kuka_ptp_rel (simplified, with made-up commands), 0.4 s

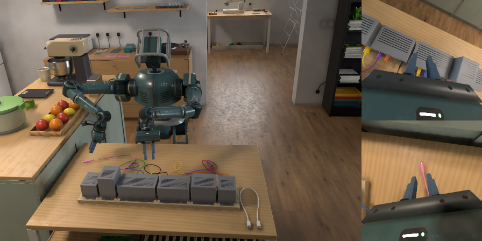R joints 111 53 -122 116 74 -88 131, 440 -320 79, 17 -42 -89, -93 -37 0, 25. L joints 87 7 -70 58 45 -83 57, 693 62 196, 61 11 -78, 18 -98 1, 25. Torso joints 303. Base. Camera 1986 354 1020, -89 -10 -44, -9 100 -4

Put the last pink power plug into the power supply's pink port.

R: PTP_REL {A1 -2.78, A2 0.83, A3 -1.17, A4 -1.45, A5 -3.09, A6 2.55, A7 -0.49}
L: PTP_REL {A1 0.01, A2 -0.04, A3 -0.01, A4 -0.06, A5 0.00, A6 0.01, A7 -0.02}
